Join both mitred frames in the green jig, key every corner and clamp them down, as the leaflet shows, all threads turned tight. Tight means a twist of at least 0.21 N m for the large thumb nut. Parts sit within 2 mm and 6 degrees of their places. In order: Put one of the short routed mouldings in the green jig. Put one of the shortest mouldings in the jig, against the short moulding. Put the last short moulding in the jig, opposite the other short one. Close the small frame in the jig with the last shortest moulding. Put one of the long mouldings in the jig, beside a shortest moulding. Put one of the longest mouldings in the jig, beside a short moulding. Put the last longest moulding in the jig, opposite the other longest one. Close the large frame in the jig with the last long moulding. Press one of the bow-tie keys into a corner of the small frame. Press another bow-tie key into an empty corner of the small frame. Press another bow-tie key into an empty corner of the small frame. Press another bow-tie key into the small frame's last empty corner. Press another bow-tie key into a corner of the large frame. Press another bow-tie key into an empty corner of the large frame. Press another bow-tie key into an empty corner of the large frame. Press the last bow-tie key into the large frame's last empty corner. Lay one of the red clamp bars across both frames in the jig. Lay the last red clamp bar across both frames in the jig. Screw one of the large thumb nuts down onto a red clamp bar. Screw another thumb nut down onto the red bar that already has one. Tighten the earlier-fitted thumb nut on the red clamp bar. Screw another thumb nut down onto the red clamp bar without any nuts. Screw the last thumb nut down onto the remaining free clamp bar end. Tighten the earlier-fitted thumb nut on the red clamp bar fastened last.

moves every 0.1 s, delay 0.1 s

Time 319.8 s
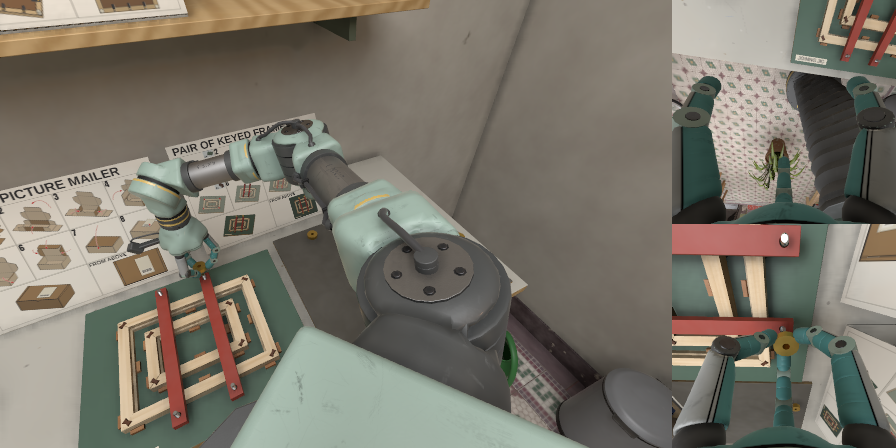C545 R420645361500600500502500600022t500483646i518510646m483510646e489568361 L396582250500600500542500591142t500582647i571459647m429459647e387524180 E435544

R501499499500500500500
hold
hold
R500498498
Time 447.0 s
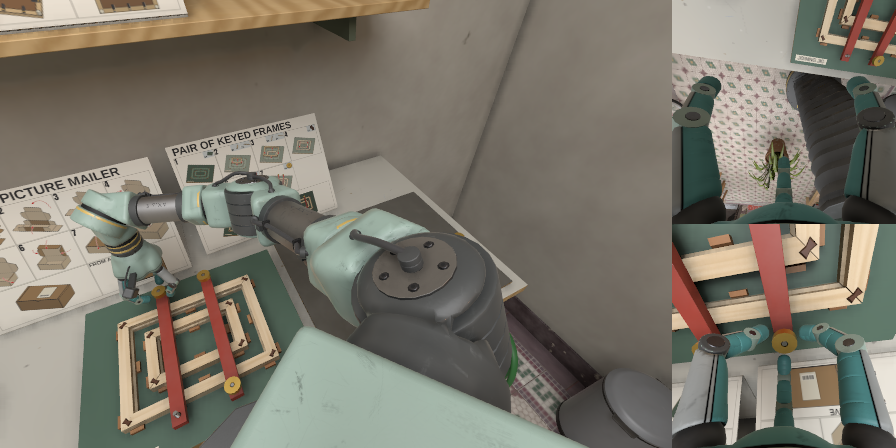C545 R398650350501600500402501519040t500472647i524514647m476514646e469583346 L396582250500600500542500591142t500582647i571459647m429459647e387524180 E435544

R520468505500494500500
R533462508500490500500
R547461512500486500500
R556462514499483500500
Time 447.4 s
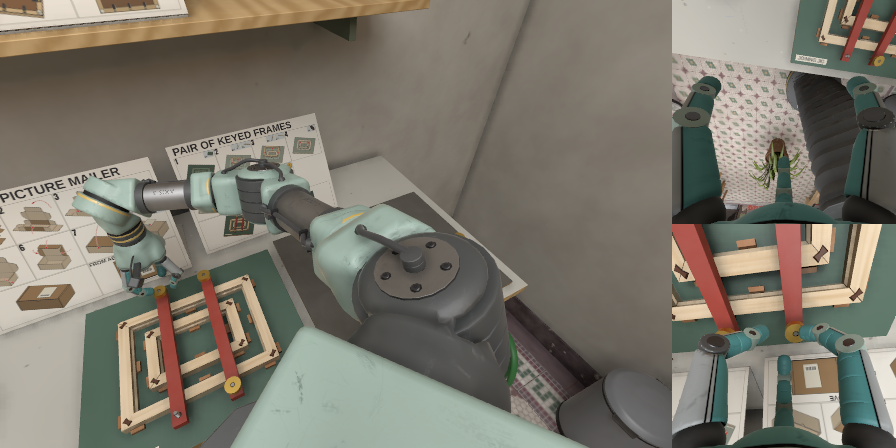C545 R406641352500600501401500511040t500472647i524514647m476514646e479577354 L396582250500600500542500591142t500582647i571459647m429459647e387524180 E435544

R561464515499481500500
R562465516499481500500
R562466515500481499500
R562467515500481499500
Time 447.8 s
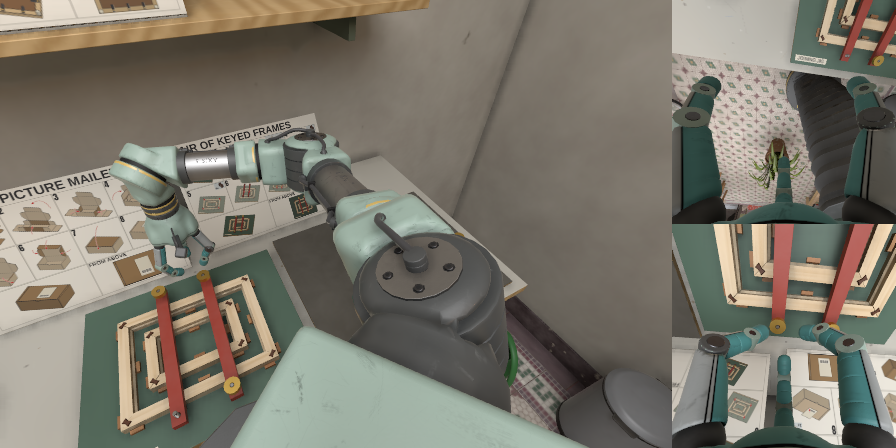C545 R425629357500600500401500490040t500472647i524514647m476514646e499569364 L396582250500600500542500591142t500582647i571459647m429459647e386524180 E435544

R562467515500481499500
R562466516500481499500
R562466516499481499500
R562466516499480499500
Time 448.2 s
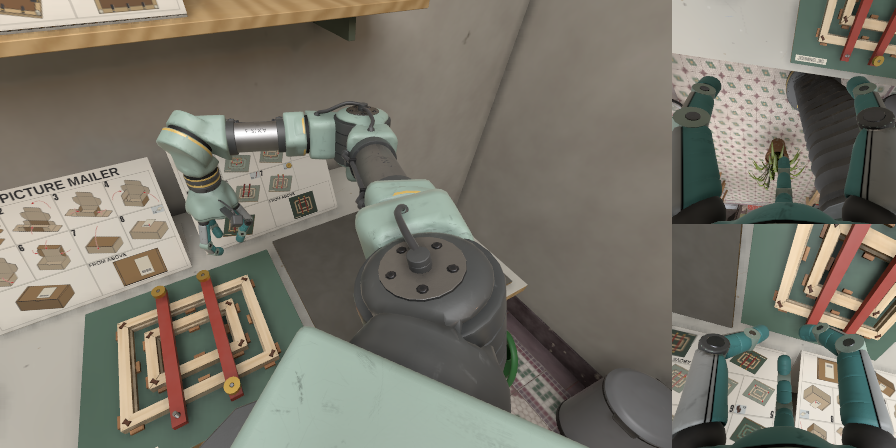C545 R446618363500600501405500468040t500472647i524514647m476514646e520560367 L396582250500600500542500591142t500582647i571459647m429459647e386524180 E435544

R562466516499480500500
R562466515500481500500
R562466515500481500500
R562467515500481499500
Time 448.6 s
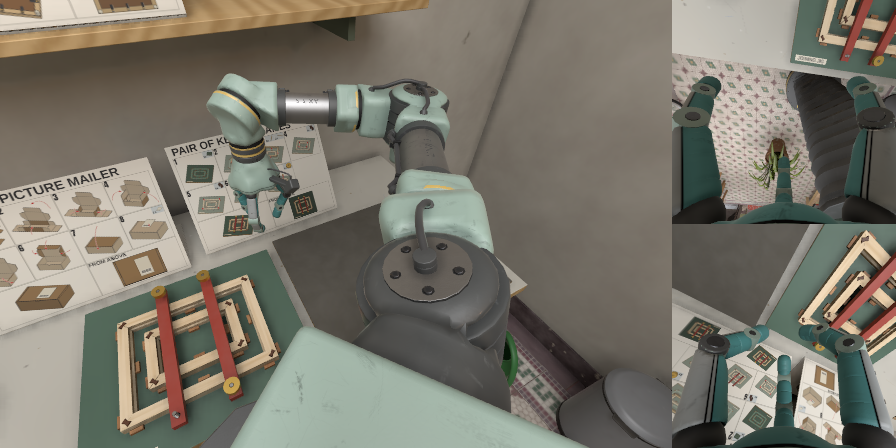C545 R467607369500600500415500447040t500472647i524514647m476514646e540552365 L396582250500600500542500591142t500582647i571459647m429459647e386524180 E435544

R562467515500481499500
R562467516500481499500
R562466516500480500500
R562466515500480500500
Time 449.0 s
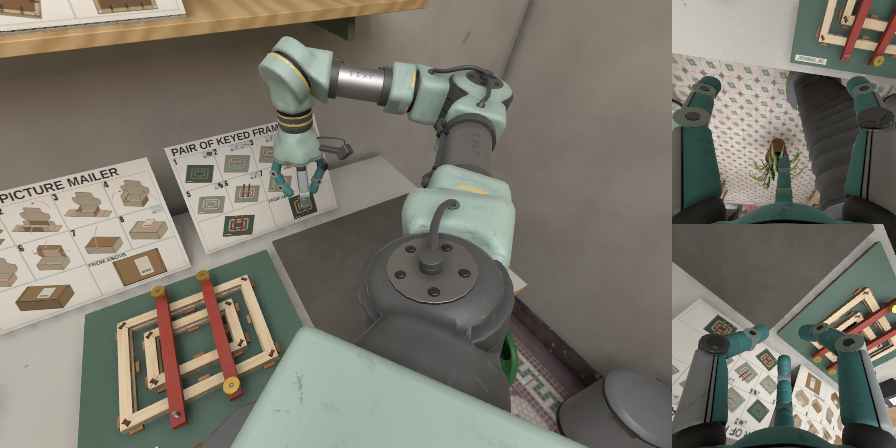C545 R488596375500600500429500429040t500472647i524514647m476514646e558547359 L396582250500600500542500591142t500582647i571459647m429459647e386524180 E435544

R562466515500480500500
R562467515500481499500
R563470516500481499500
R564473516500481499500
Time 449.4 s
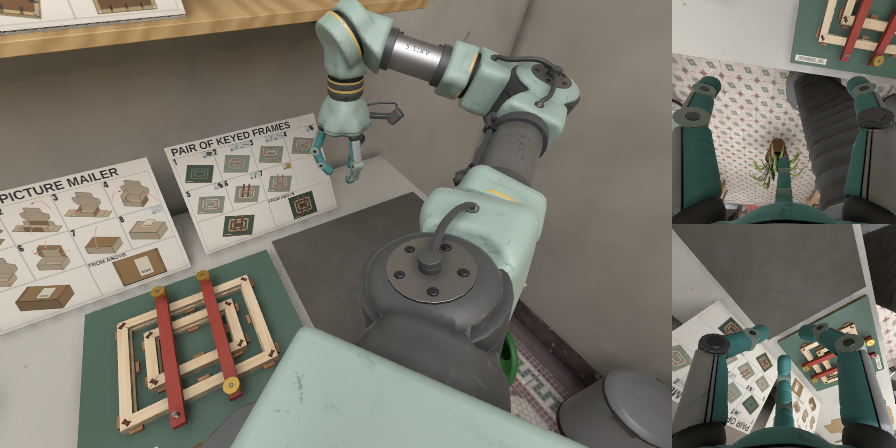C545 R509585381500600500447500415040t500472647i524514647m476514646e573541350 L396582250500600500542500591142t500582647i571459647m429459647e386524180 E435544

R566480517500481500500e531481471
R567488517501482500500e528486472
R568500517501484500500
R567511517501486499500
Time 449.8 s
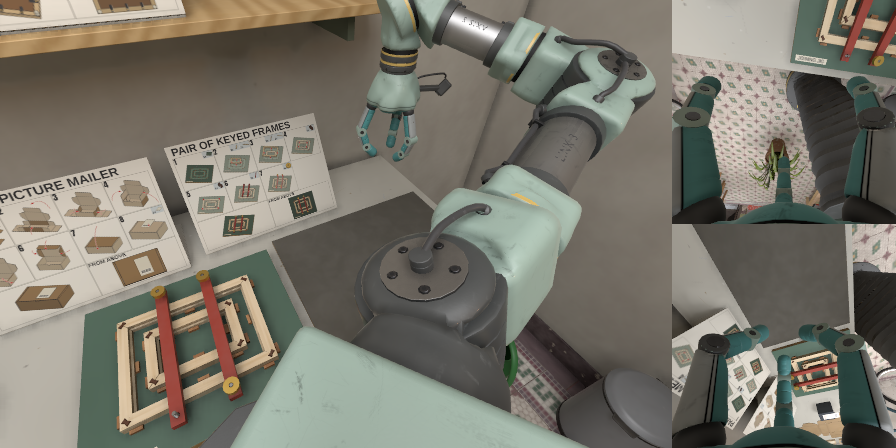C545 R531579387500600500467500406040t500472647i524514647m476514646e584536339 L395582250500600500542500591142t500582647i571459647m429459647e386524180 E435544

R563523516500489499500
R558534515500492499500
R553543513500495500500e513518488
R548550512501497500500e511524491
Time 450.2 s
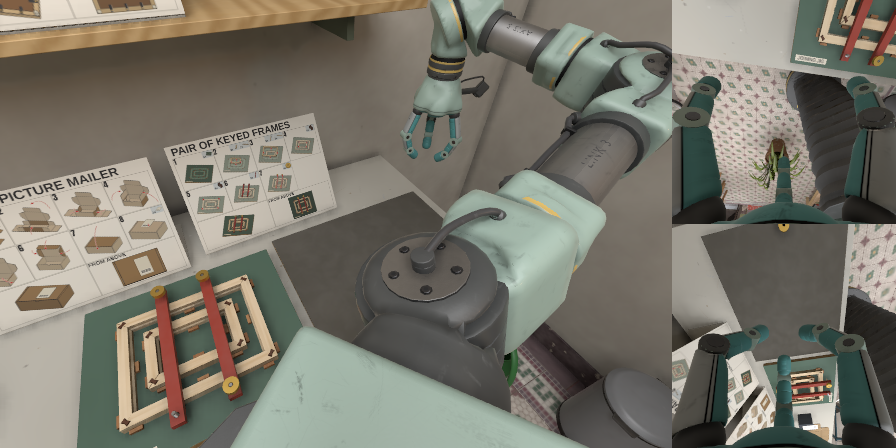C545 R552588393500600499479500402040t500472647i524514647m476514646e589537333 L395582250500600500542500591142t500582647i571459647m429459647e386524180 E435544

R543554510e508529495
R541556509
R539557509
R539557509
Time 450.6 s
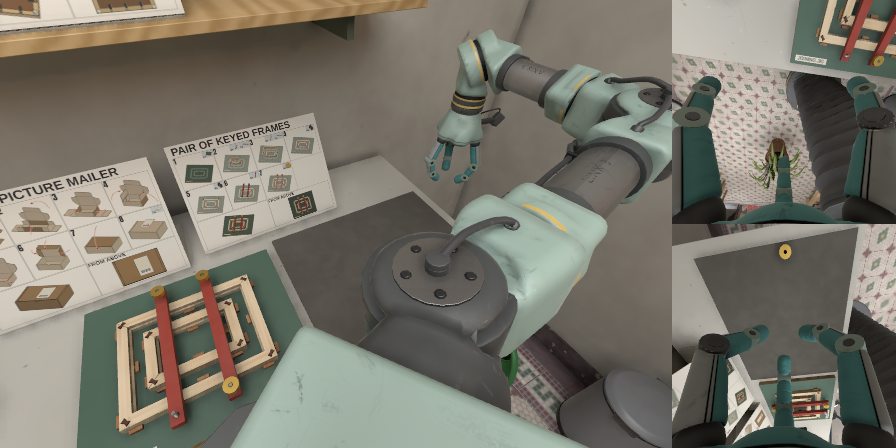C545 R567607397500600500481500402040t500472647i524514647m476514646e592547331 L395582250500600500542500591142t500582647i571459647m429459647e386524180 E435544

R538557509
R538557509e494531507
R535555508e492533508
R531553507e489533510
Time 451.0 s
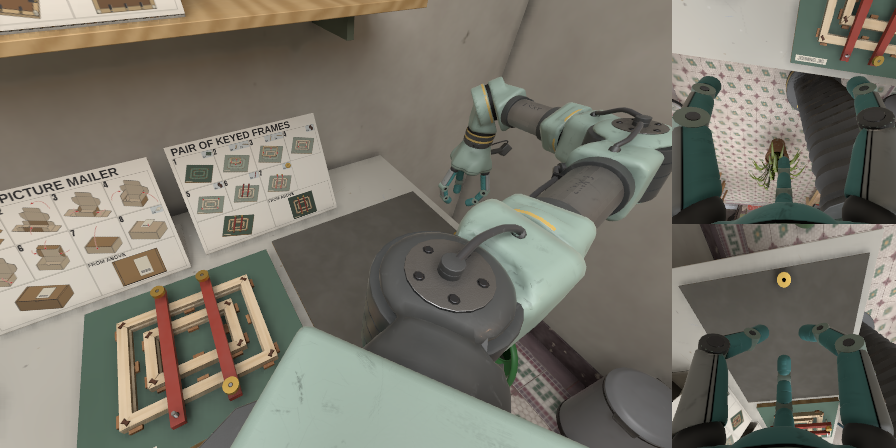C545 R580627401500600500481500402040t500472647i524514647m476514646e591557332 L395582250500600500542500591142t500582647i571459647m429459647e386524180 E435544

R526549506e487530511
R520545504e486528511
R515539502e487526508
R509531501
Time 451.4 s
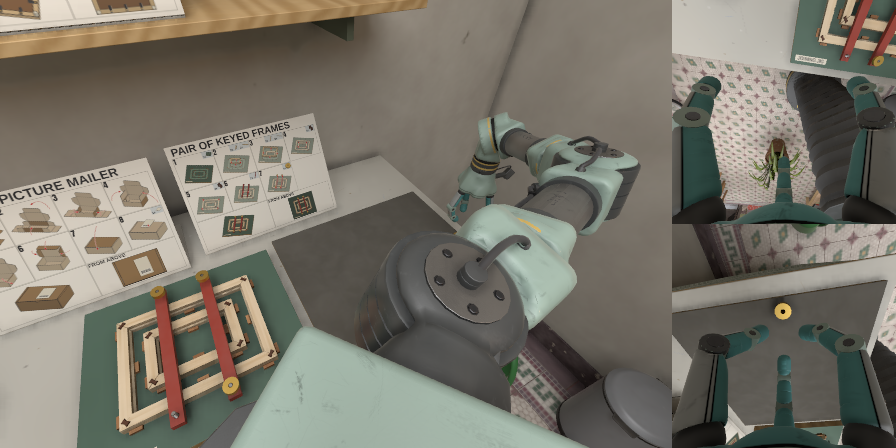C545 R588645403500600500481500402040t500472647i524514647m476514646e586567335 L395582250500600500542500591142t500582647i571459647m429459647e385524180 E435544

R504522500
R502512499
R501505499
hold
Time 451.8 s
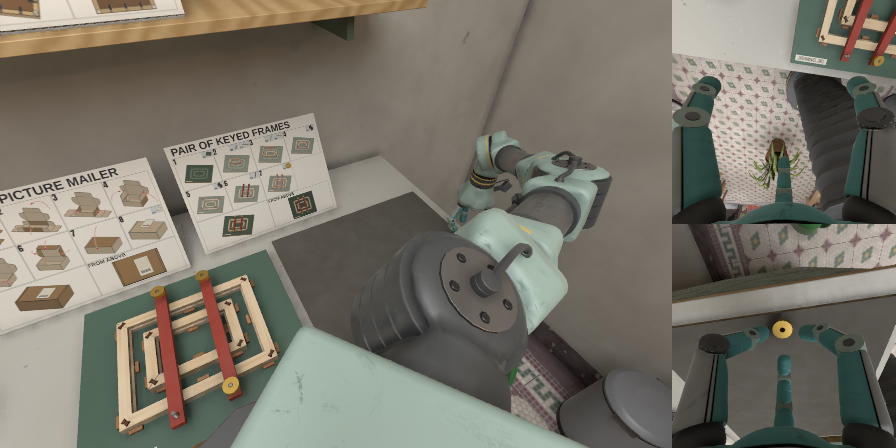C545 R590652403500600500481500402040t500472647i524514647m476514646e584571337 L395582250500600500542500591142t500582647i571459647m429459647e386524180 E435544

hold
hold
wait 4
R500498497
hold
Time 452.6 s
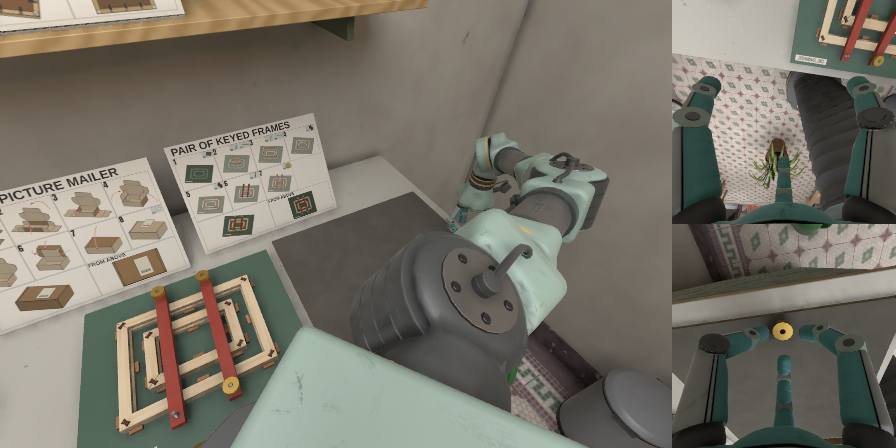C545 R590653404500600500481500402040t500472647i524514647m476514646e584571337 L395582250500600500542500591142t500582647i571459647m429459647e386524180 E435544

hold
hold
R499506499
R497514499
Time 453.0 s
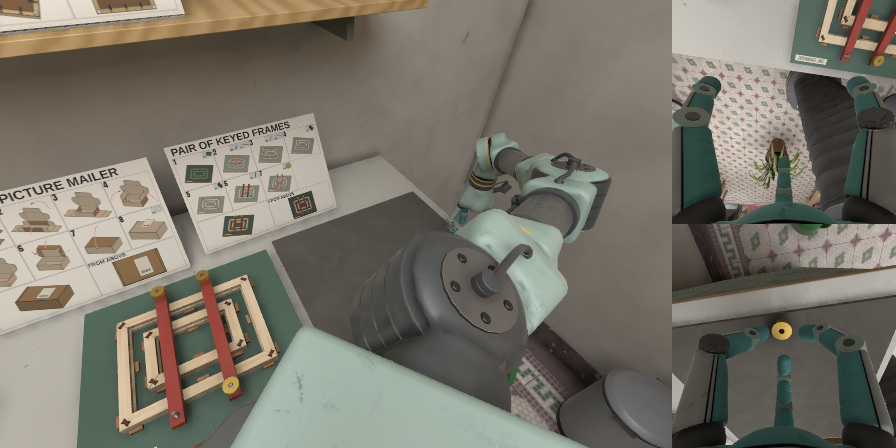C545 R590653403500600500481500402040t500472647i524514647m476514646e584571336 L395582250500600500542500591142t500582647i571459647m429459647e385524180 E435544

R496519499
R497519499
R499516499
R500513499
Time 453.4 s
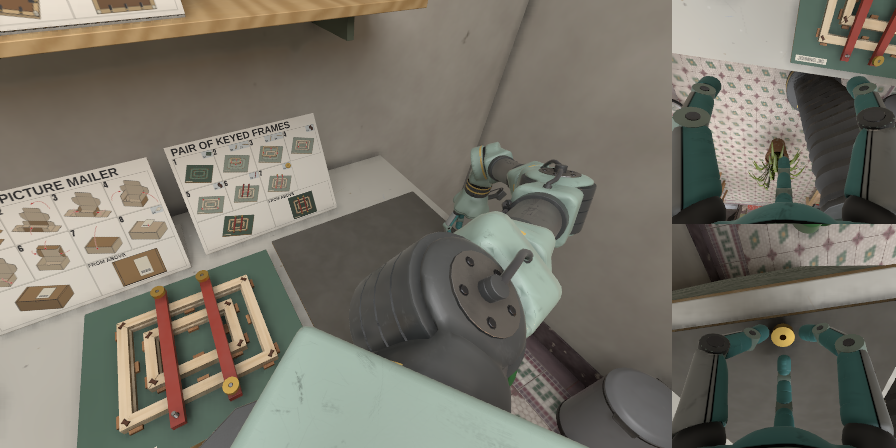C545 R589660403500600500481500402040t500472647i524514647m476514646e582575338 L395582250500600500542500591142t500582647i571459647m429459647e386524180 E435544

R500508498
hold
R501500498
hold
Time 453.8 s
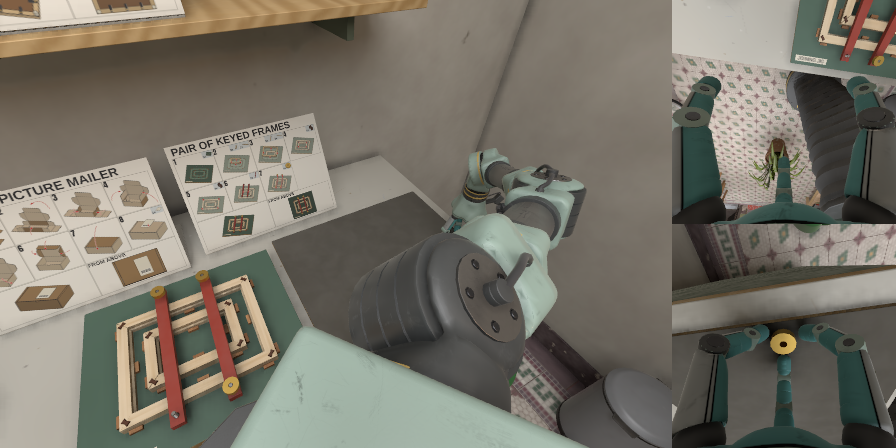C545 R589662403500600500481500402040t500472647i524513646m476514646e581577338 L395582250500600500542500591142t500582647i571459647m429459647e386524180 E435544

hold
hold
Rt500505500i496498500m504498500
hold
Rt500505500
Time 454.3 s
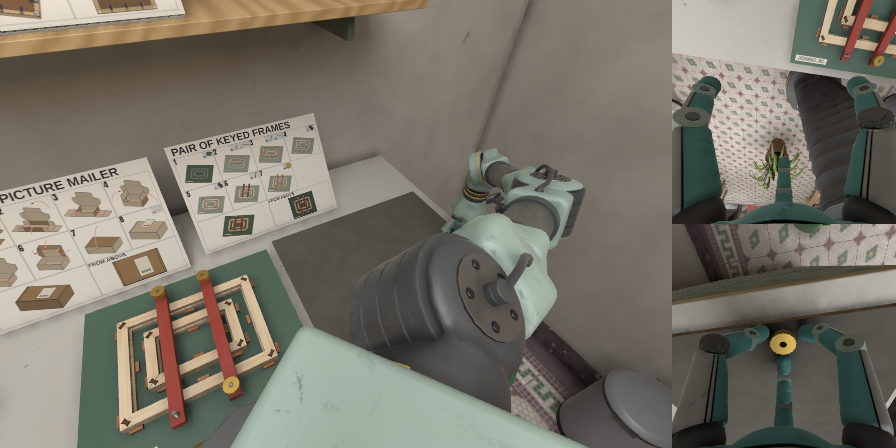C545 R589662404500600500481500402037t500474647i523513647m477514647e581577338 L395582250500600500542500591142t500582647i571459647m429459647e386524180 E435544

Rt500505500i495497500m504497500
Rt500505500m504498500
Rt500506500i495497500m504498500
Rt500506500i495497500m504498500
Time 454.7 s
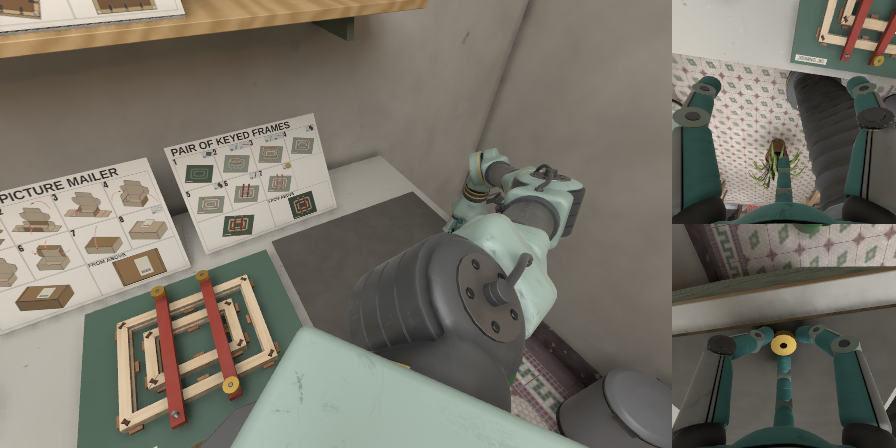C545 R589662404500600500481500402028t500479647i520512647m481511647e580577339 L395582250500600500542500591142t500582647i571459647m429459647e386524180 E435544

Rt500501500i495497500m500499500
Rt500505497i494496497m505497497
Rt500511494i487492493m513492493
Rt500517491i480489488m520488488
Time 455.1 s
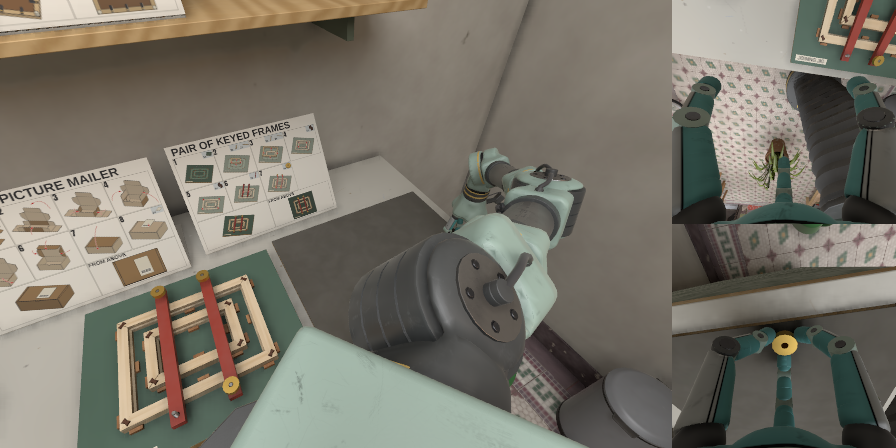C545 R589662404501600500481500402025t500481647i518511647m482511647e580577339 L395582250500600500542500591142t500582647i571459647m429459647e386524180 E435544

Rt500517492i479488488m520488488
Rm520487488
Ri480489489
R500492498
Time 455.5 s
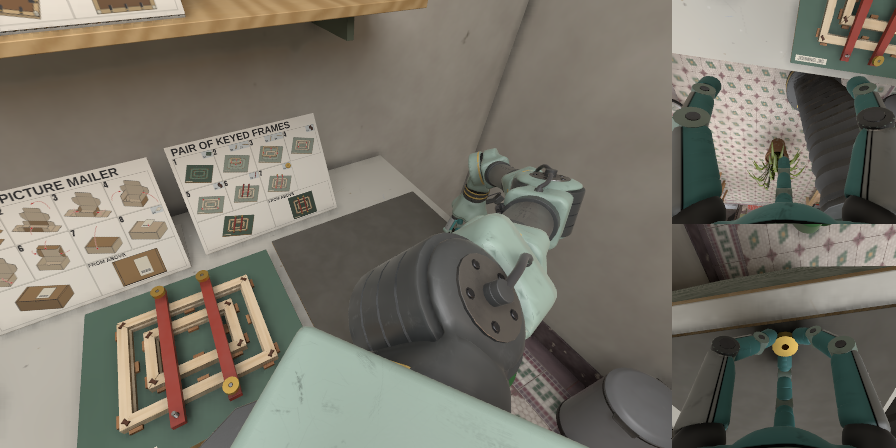C545 R589662403500600500481500402022t500482646i517510646m483511646e580577338 L395582250500600500542500591142t500582647i571459647m429459647e386524180 E435544

R500480498
R500465498
R500453498e515472494
R492449496e515471494
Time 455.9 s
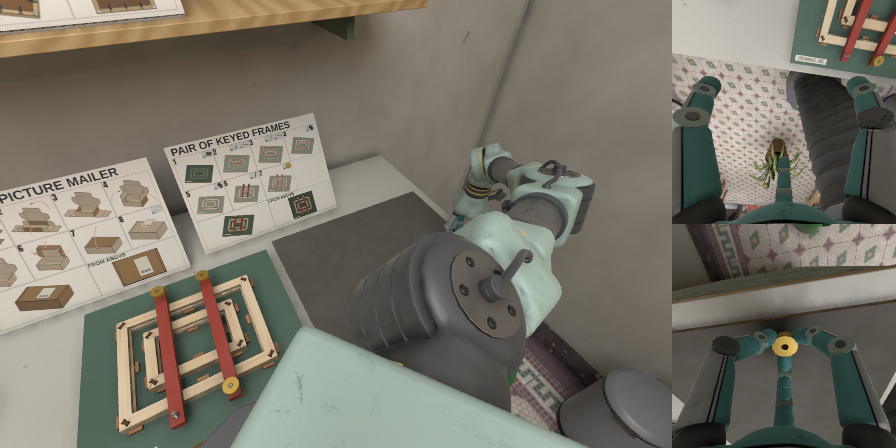C545 R589655403500600500481500402022t500482646i517510646m483510646e584570336 L395582250500600500542500591142t500582647i571459647m429459647e385524180 E435544

R478453492e515474490
R461463488e512479491
R448476484e508487493
R440487481e503494498
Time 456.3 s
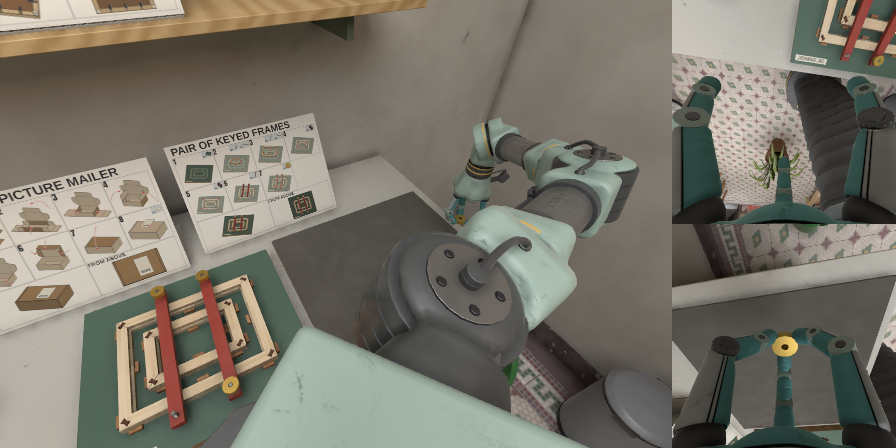C545 R581641401500600501481501402022t500482646i517510646m483510646e589562333 L395582250500600500542500591142t500582647i571459647m429459647e385524180 E435544

R437494480i480491489e498500503
R435497480e494503507
R435498480e490503512
R434498480e487503515
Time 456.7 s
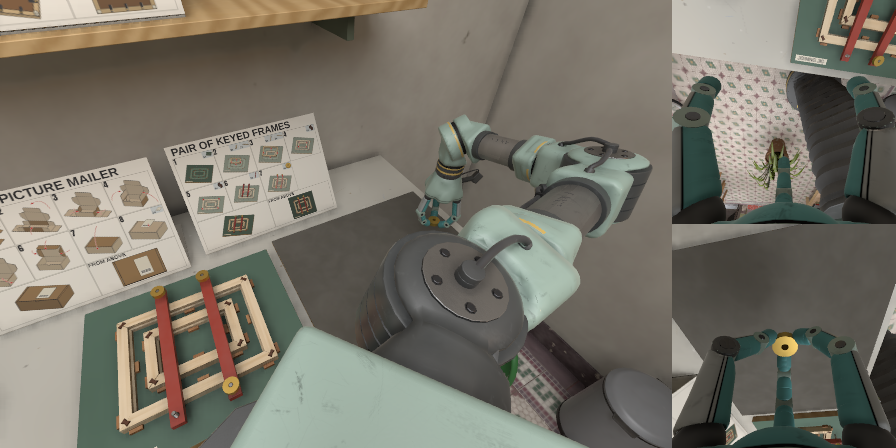C545 R559639395501600501481501402022t500482646i517510646m483510646e589563334 L395582250500600500542500591142t500582647i571459647m429459647e386524180 E435544

R434498479e484503518
R434498479e480504521
R435498479e477503523
R435498478
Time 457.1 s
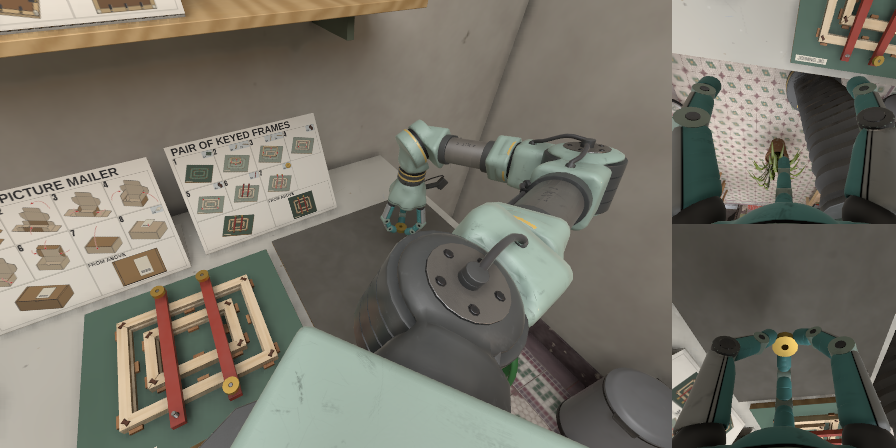C545 R536639389501600501481501402022t500482646i517510646m483510646e583564340 L395582250500600500542500591142t500582647i571459647m429459647e386524180 E435544

R436498477
R437498474
R438498471
R440498467e459479532
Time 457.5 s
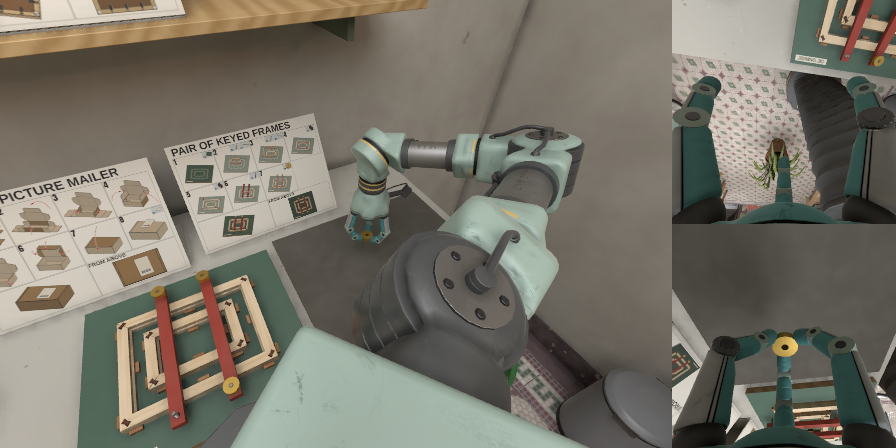C545 R514639381501600501481501402022t500482646i517511646m483510646e573562349 L395582250500600500542500591142t500582647i571459647m429459647e386524180 E435544

R442498464e455475532
R444498460e451477530
R446499456
R448498454
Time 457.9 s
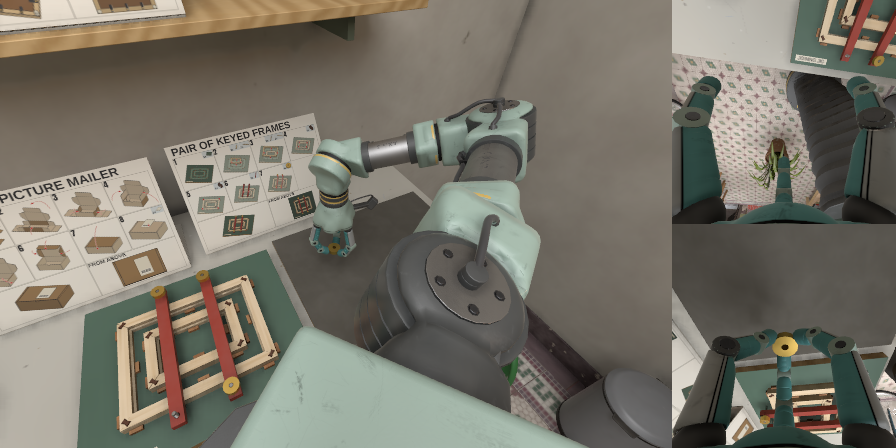C545 R494639369501600501481501402022t500482646i517511646m482510646e557555359 L395582250500600500542500591142t500582647i571459647m429459647e386524180 E435544

R451499451
R454498448
R457498446
R459498444
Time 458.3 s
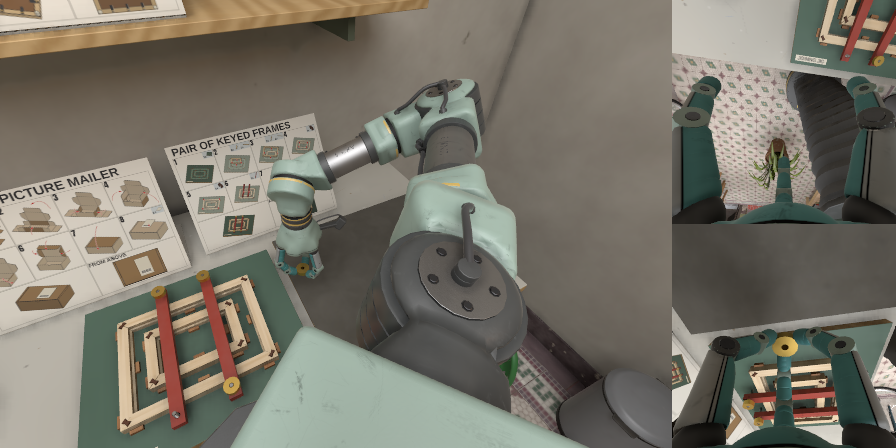C545 R478639353501600501481501402022t500482646i517511646m482510646e538552366 L396582250500600500542500591142t500582647i571459647m429459647e386524180 E435544

R460498443
R461498442
R461499442
R461499442
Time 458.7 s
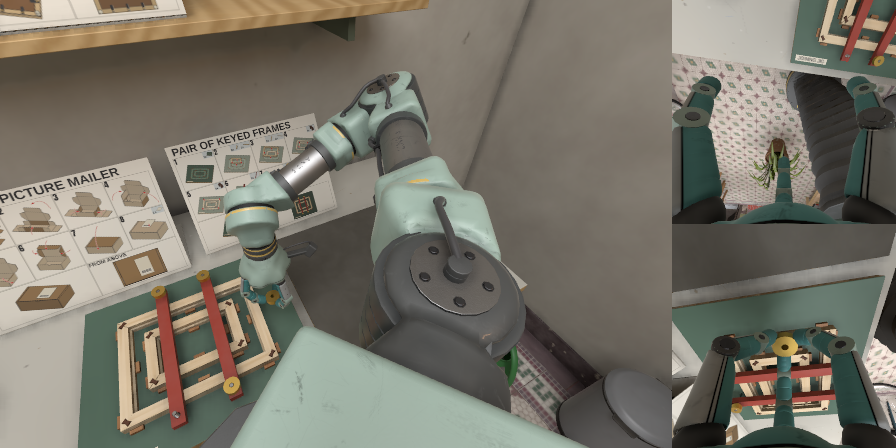C545 R464639334500600501481501402022t500482646i517511646m482510646e515552368 L396582250500600500542500591142t500582647i571459647m429459647e386524180 E435544

R461499442
R462498443e427508484
R462498443e427507478
R462498443e430508474
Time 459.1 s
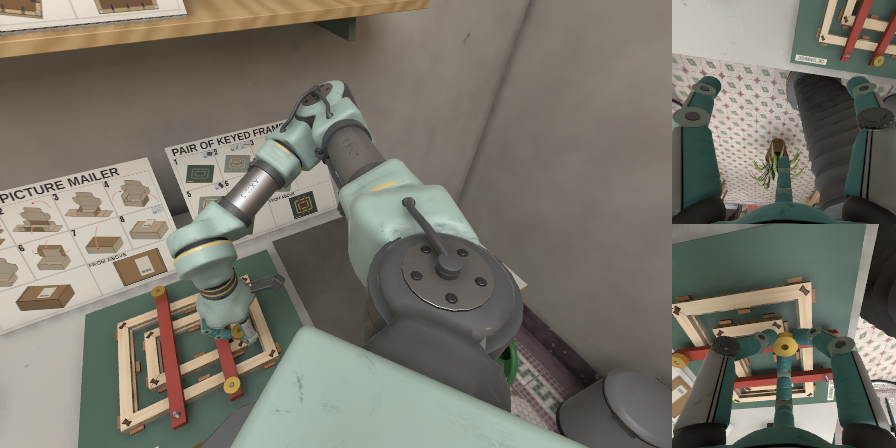C545 R451639315500600501481501402022t500482646i517511646m482510646e490555363 L396582250500600500542500591142t500582647i571459647m429459647e387524180 E435544

R462499444e433509469
R464502446t499515493m521489488e439512466
R467505451e447512466
R474509460e459513470
